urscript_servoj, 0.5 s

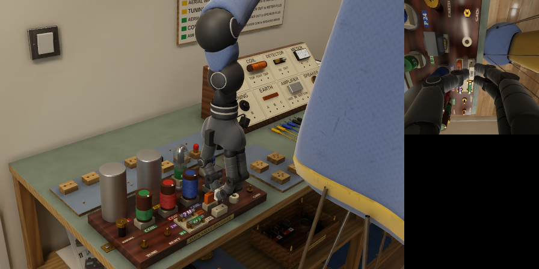R joints 91 14 -121 128 -62 -15 20, 438 19 98, -5 3 -100, -100 0 5, 7, tips 0 -15 176, 15 14 178, -15 14 178. Torso joints 861. Base. Camera -166 665 670, 65 -62 -44, -68 -73 4
servoj([1.5944, 0.2365, -2.1073, 2.2363, -1.0797, -0.2626, 0.3427])
rq_move(244)
set_thumb([0.000, -0.015, 0.176])
set_index([0.015, 0.014, 0.178])
set_middle([-0.015, 0.014, 0.178])
set_torso([0.861])
set_base([0.000, 0.000, 0.0000])

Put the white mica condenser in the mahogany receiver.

servoj([1.5897, 0.2123, -2.1113, 2.2344, -1.1024, -0.2816, 0.4227])
rq_move(255)
set_thumb([0.000, -0.003, 0.171])
set_index([0.015, 0.004, 0.174])
set_middle([-0.015, 0.005, 0.175])
set_base([0.000, 0.000, -0.0005])
